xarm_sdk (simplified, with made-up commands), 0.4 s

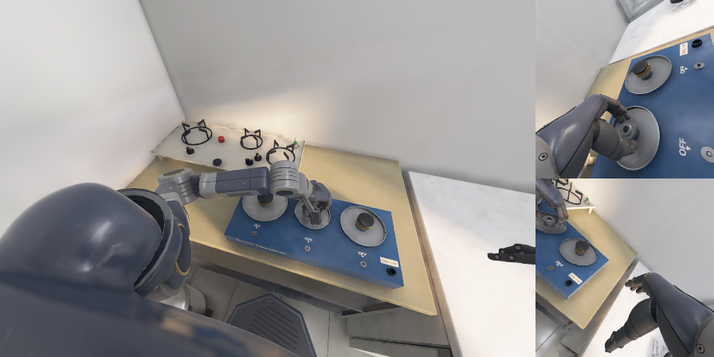R 368 -350 225, 0 0 -100, 94 34 0, 96, tips 15 -12 123, 21 106 124, 4 106 125, -13 107 122, -28 104 102. L 435 41 92, 3 -2 -100, -79 61 -3, 39, tips 15 -19 125, 24 -73 126, 6 -74 126, -10 -42 57, -22 -41 52. Base. Head 28 50. Camera 101 35 610, 57 30 -77, 47 -88 0
right.set_servo_cartesian([368.2, -350.0, 224.7, -179.9, 0.2, 110.1])
right.set_gripper_position(850)
right.move_thumb(14.9, -12.0, 123.1)
right.move_index(21.1, 105.7, 124.2)
right.move_middle(4.0, 106.3, 125.3)
right.move_ring(-12.5, 106.7, 121.6)
right.move_little(-28.1, 104.4, 102.2)
left.set_servo_cartesian([435.1, 41.0, 92.1, -178.2, 0.1, -127.9])
left.set_gripper_position(350)
left.move_thumb(14.6, -18.9, 124.5)
left.move_index(24.2, -73.1, 125.5)
left.move_middle(6.0, -73.7, 125.7)
left.move_ring(-10.1, -41.9, 56.6)
left.move_little(-21.7, -41.3, 51.6)
base.move(0.0, 0.0, 0.0)
head.move(28.1, 50.0)

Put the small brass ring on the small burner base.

right.set_servo_cartesian([367.9, -350.1, 224.9, -179.9, 0.2, 110.1])
left.set_servo_cartesian([445.2, 55.8, 136.6, -178.1, 0.0, -127.9])
left.set_gripper_position(410)
left.move_thumb(14.6, -17.1, 124.5)
left.move_index(24.1, -77.5, 125.4)
left.move_middle(6.0, -77.3, 125.6)
left.move_ring(-10.0, -39.8, 62.0)
left.move_little(-20.9, -39.6, 58.1)
head.move(27.9, 50.0)
